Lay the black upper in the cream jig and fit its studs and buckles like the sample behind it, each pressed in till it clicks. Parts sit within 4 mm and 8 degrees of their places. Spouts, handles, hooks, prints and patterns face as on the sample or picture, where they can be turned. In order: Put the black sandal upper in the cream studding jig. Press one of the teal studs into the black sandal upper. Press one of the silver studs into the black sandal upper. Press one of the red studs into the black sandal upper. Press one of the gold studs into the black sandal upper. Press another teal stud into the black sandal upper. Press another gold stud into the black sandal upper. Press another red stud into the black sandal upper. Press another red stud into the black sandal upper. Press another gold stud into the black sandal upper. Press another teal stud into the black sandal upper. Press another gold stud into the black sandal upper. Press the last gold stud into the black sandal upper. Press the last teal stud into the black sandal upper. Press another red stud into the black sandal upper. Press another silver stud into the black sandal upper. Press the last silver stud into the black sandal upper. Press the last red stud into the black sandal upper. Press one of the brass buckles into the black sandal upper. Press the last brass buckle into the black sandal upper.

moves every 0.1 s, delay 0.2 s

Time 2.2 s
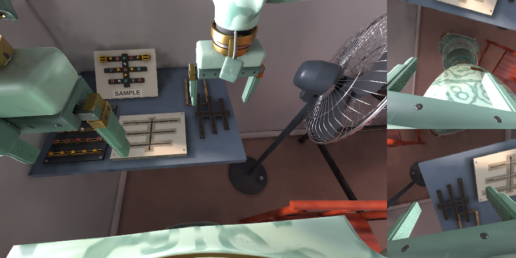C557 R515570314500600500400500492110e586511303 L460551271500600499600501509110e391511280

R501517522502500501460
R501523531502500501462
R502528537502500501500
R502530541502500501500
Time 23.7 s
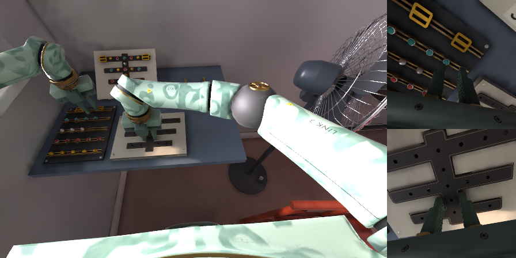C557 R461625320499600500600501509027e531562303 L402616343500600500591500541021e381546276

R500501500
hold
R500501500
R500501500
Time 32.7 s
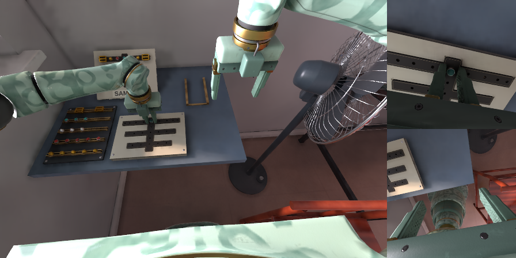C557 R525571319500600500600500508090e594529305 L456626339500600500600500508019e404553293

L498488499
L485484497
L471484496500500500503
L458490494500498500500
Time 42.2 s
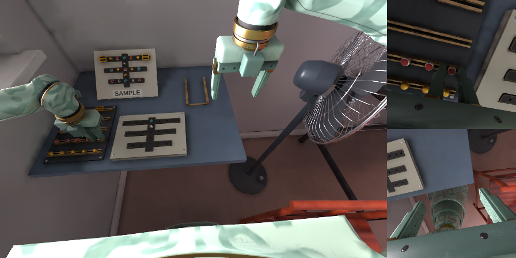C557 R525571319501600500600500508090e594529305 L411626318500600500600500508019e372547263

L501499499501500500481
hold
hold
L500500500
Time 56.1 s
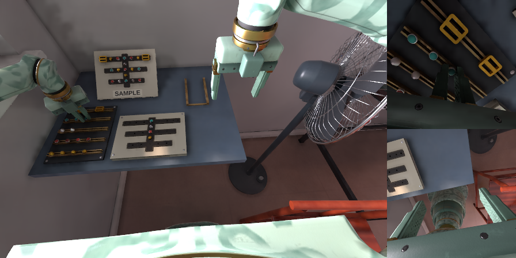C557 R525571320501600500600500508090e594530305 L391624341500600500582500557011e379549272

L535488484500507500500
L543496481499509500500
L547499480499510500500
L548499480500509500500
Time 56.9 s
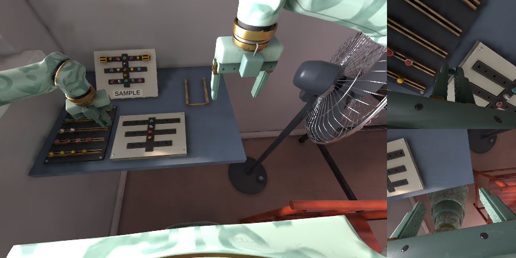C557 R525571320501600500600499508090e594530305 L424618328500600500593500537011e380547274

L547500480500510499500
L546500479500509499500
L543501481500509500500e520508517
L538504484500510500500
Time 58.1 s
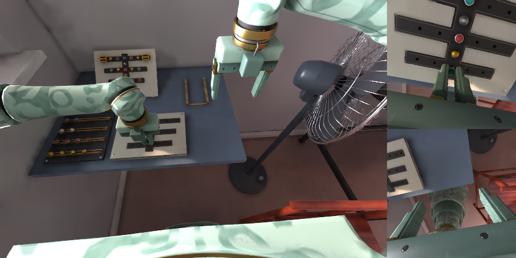C557 R525571320500600500600500508090e594529305 L458622313500600500600500508011e394552286

L500506500
L500507500
L500510500
L500513500
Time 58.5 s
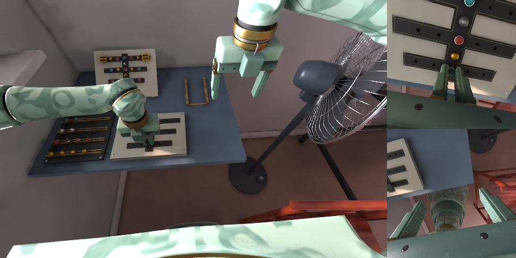C557 R525571320500600500600500508090e594529305 L458625314500600500600500508011e394553286

L500512500
hold
L500511499
hold
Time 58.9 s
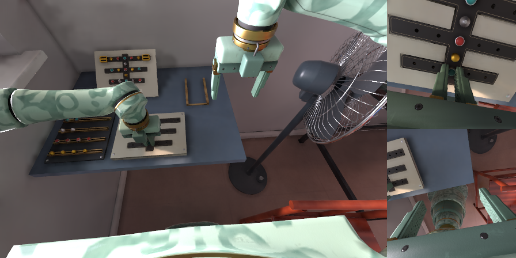C557 R525571320500600500600500508090e593530305 L458626315500600500600500508011e395554287

L500510499
L500506499
L500501499500500500510
L500500499500500500507
hold
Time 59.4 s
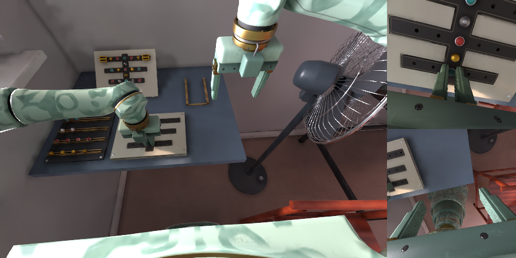C557 R525571320500600500600500508090e594530305 L458626314500600500600500508011e395553287

hold
hold
L500498500
L499496500
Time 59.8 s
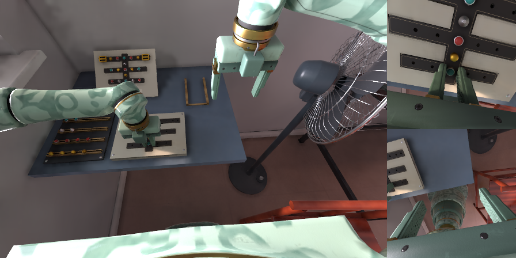C557 R525571320500600500600500508090e594529305 L458626314500600500600500508018e394553287

L499491500
L499488499500499500503
L493487498500493500500
L485488498500487500500
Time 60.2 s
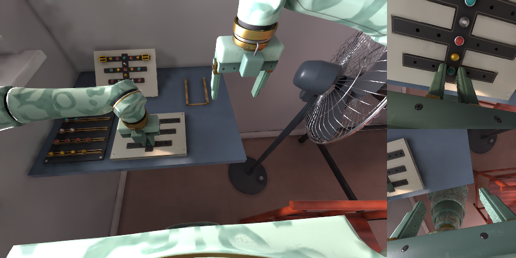C557 R525571320500600500600500508090e594529305 L458623314500600500600500508018e394552287

L478492497500484500500
L474498496500482500500
L472500496500481500500
L471500496500481500500
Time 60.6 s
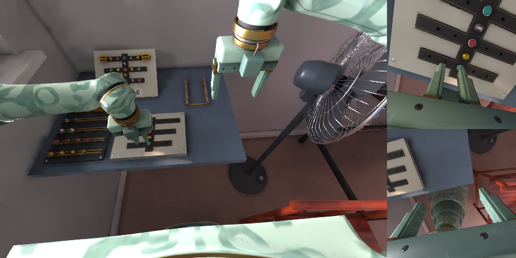C557 R525571320500600500600500508090e594529305 L451619313500600500596500528021e386550281

L471500496499480500500
L472500496499481500500
L472500496500481500500
L472500496500481500500
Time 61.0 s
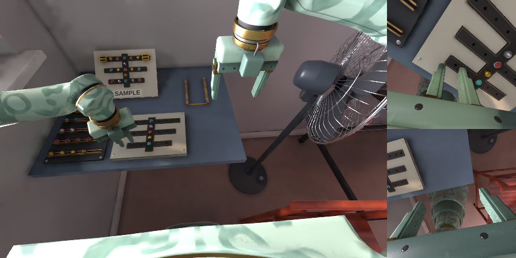C557 R525571320500600500600500508090e594529305 L438619311500600500583500555021e378550272

L472500496500481500500
L471500496500481500500
L471499496500481500500
L472500496500481500500
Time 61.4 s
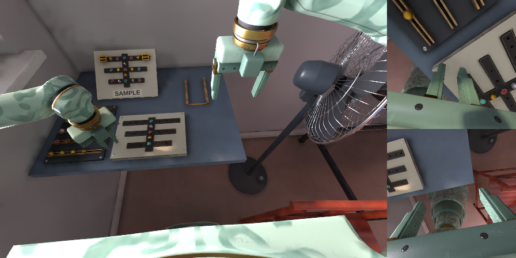C557 R525571320500600500600500508090e594529305 L426619309500600500564500577021e372549262

L472500496500481500500
L472500496500481500500
L474500496500481500500
L478500496500481500500
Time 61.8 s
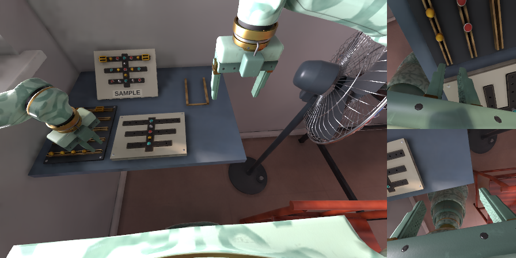C557 R525571320500600500600500508090e594529305 L413619307500600500539499592021e367548253

L483503498500481500500
L489506498499481500500
L494506499499482500500
L498504500500485500500
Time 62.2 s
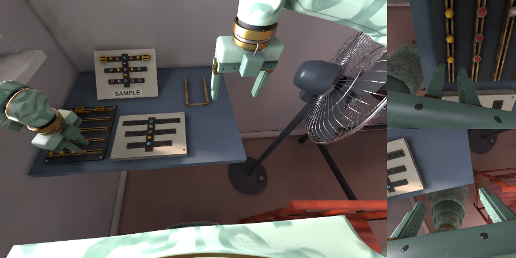C557 R525571320500600500600500508090e594529305 L404620306500600500510500600021e365548248

L500502499500492500500
hold
hold
L500505500
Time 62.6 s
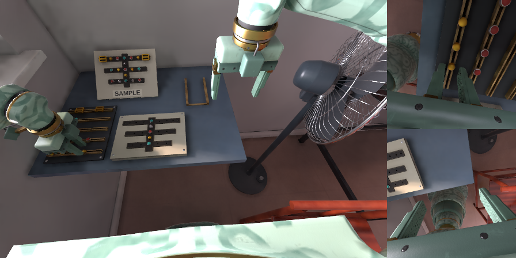C557 R525571320500600500600500508090e594529305 L403622306500600500492500600021e365549247

L500510500
L500509500
L500506499
hold
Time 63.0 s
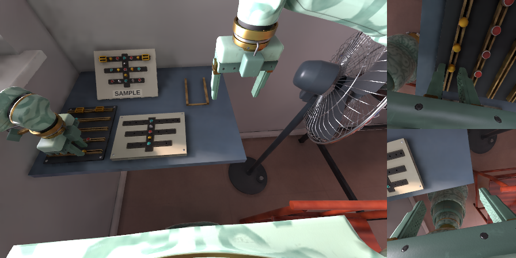C557 R525571320501600500600500508090e594529305 L403625306500600500493500600021e366550248

hold
L500499500501499500478
hold
L500500500500500500500
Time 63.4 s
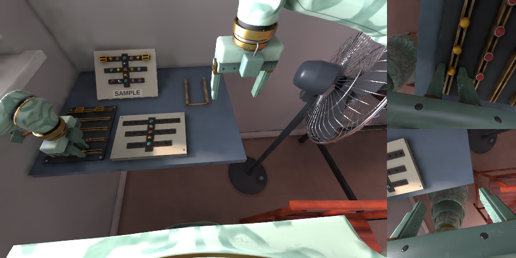C557 R525571320500600500600500508090e594529305 L403626305500600500492500600021e366550248

hold
L501498499
L501493499
L502487501
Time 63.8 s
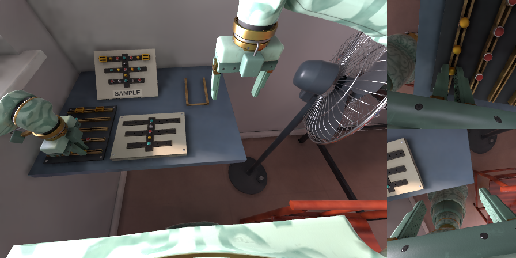C557 R525571320500600500600500508090e594529305 L403626306500600500492500600010e366550248

L512482506
L525482511
L537488517
L545496521
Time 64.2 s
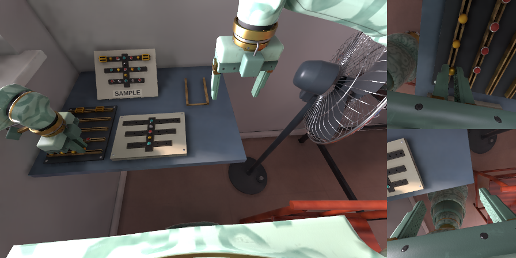C557 R525571320501600500600499508090e594529305 L407620308500600501492500600010e367549252

L547499523
L548500522
L548499522
L547499522
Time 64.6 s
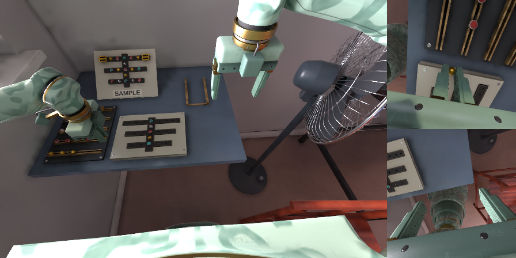C557 R525571320501600500600499508090e594529305 L426618317500600500492500600010e377553270

L547499522500500499500
L547499522
L547499522
L547500522
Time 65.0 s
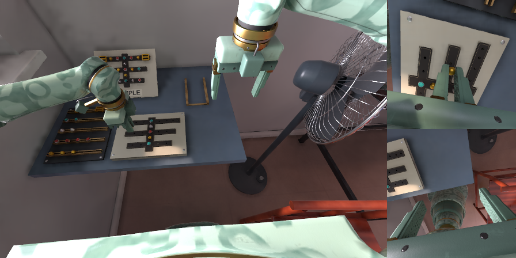C557 R525571320501600500600499508090e594529305 L444618326500600500492500600010e389555282

L544502521
L538504518
L524508512
L510511505
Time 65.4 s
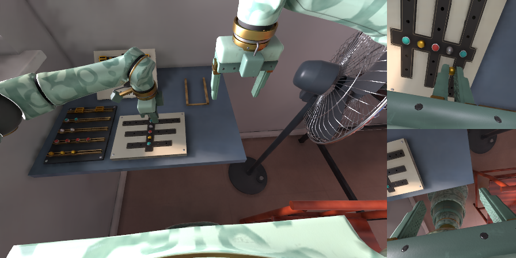C557 R525571320501600500600499508090e593529305 L467619338500600500492500600010e412556295

L502508501
L499502500500500500500
hold
hold
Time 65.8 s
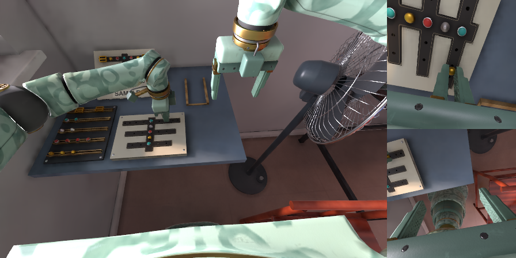C557 R525571320501600500600499508090e594529305 L471622340500600500492500600010e415558296

L499502499
L499505500
L499506500
L499507500
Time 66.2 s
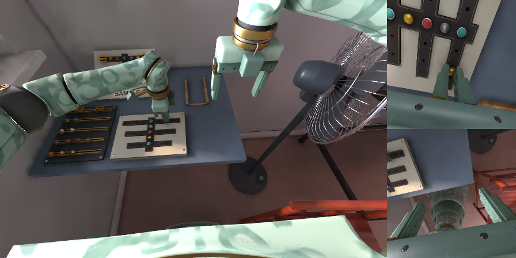C557 R525571320500600500600500508090e594529305 L471624340500600500492500600010e415559296

L500510499
L500513499
L500514499
hold
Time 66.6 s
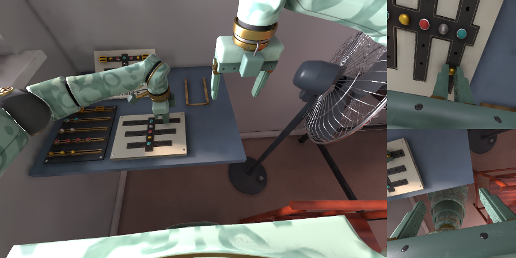C557 R525571320500600500600500508090e594530305 L471626341500600501492499600010e416560296

hold
hold
L500507499
L500502499499500500510
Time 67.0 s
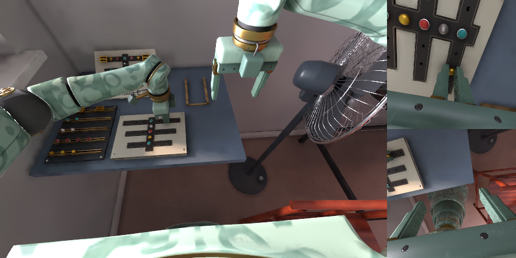C557 R525571320500600500600499508090e594530305 L471626341500600501492499600010e416560296

L500500499499500500509
hold
hold
hold
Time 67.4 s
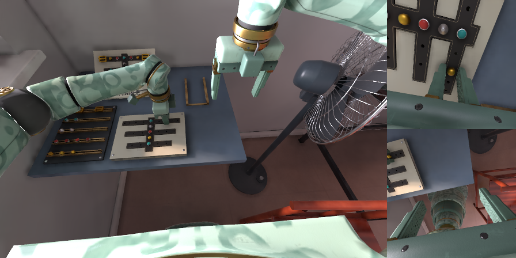C557 R525571319500600500600500508090e594529305 L471626340500600500492500600019e415560296

L500494500
L498488499e495497499
L487485495
L474485492500500500503
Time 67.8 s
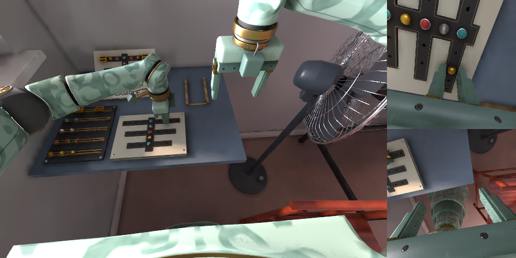C557 R525571319500600500600500508090e594529305 L470623340500600500492500600019e415559296

L462490489
L455497486500500500500
L453500484
L453500485
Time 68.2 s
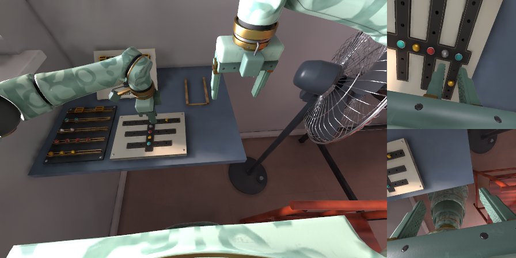C557 R525571319500600500600500508090e594529305 L455619335500600501492500600022e400556290

L453500485
L452500485
L452500485
L453500485
